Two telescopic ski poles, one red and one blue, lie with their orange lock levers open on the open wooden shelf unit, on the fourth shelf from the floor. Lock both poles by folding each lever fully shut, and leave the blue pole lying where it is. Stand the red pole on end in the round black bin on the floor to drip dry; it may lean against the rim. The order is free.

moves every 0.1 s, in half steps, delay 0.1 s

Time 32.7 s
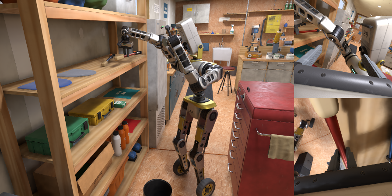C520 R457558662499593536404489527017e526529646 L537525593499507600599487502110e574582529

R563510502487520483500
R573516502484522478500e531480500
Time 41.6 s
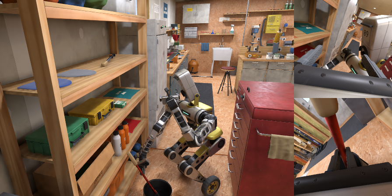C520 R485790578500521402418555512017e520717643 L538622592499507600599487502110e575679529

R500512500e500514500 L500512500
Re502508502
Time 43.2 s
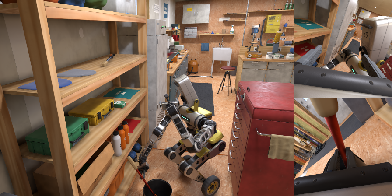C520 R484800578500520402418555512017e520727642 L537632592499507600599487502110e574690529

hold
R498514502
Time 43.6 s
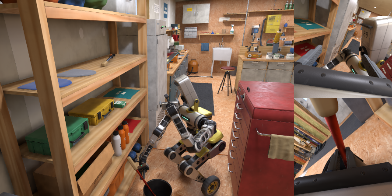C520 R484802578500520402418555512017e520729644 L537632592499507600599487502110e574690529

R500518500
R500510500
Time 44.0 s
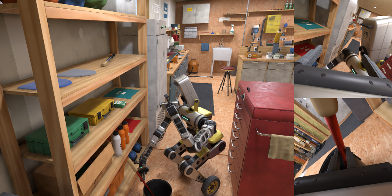C520 R484806578500520402418555512017e522736651 L537632592499507600599487502110e574690529

R500500500500500500525
hold
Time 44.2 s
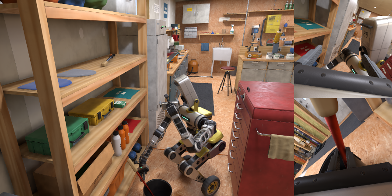C520 R484806578500520402418555512019e522737651 L537632592499507600599487502110e574690529

hold
hold
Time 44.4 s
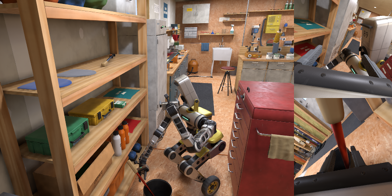C520 R484806578500520402418555511042e522737651 L537632592499507600599487502110e574690529

R501502504
R504504521
R509504538
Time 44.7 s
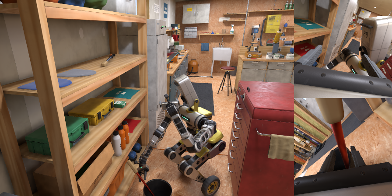C520 R484806578500520402418555512042e522736651 L537632592499507600599487502110e574690529

R513498558e495472473
R515492568e495470473
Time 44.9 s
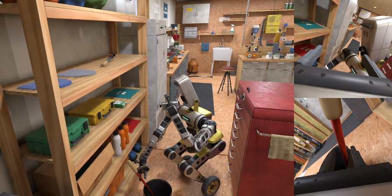C520 R485807582500520402418555512042e521734649 L537632592499507600599487502110e574690529

R512486553
R507486534
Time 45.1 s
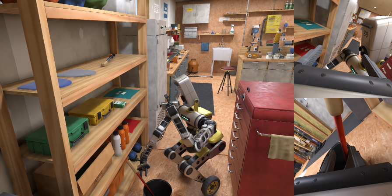C520 R487806590500521402418555512042e521731646 L537632592499507600599487502110e574690529

R506484524
R506486524
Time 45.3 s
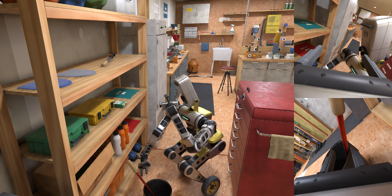C520 R487804594500520402418555512042e520728644 L537632592499507600599487502110e574690529

R506484522
R506486520
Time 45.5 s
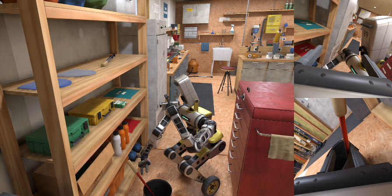C520 R488802596500520402418555512042e519726643 L537632592499507600599487502110e574690529

R504492511
R501498504
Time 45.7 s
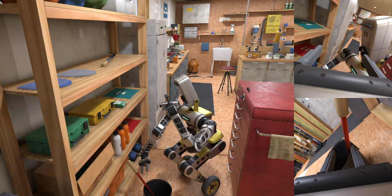C520 R489801599500520402418555512042e519725642 L537632592499507600599487502110e574690529

hold
hold
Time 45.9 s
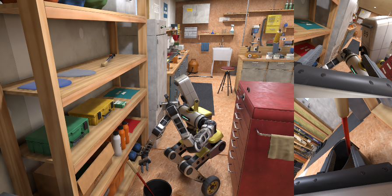C520 R489800599500520402418555512042e519725642 L537632592499507600599487502110e574690529

hold
hold
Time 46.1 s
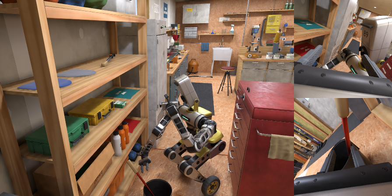C520 R489800599500520402418555512042e519725642 L537632592499507600599487502110e574690529

hold
hold
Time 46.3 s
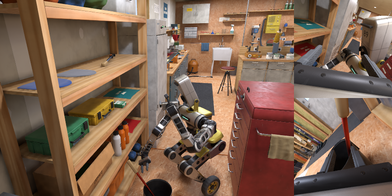C520 R489800599500520402418555512042e519725642 L537632592499507600599487502110e574690529

hold
hold
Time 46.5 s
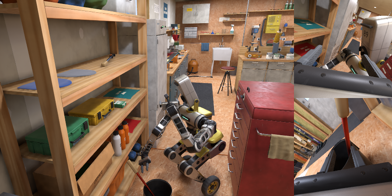C520 R489800599500520402418555512042e519725642 L537632592499507600599487502110e574690529

done
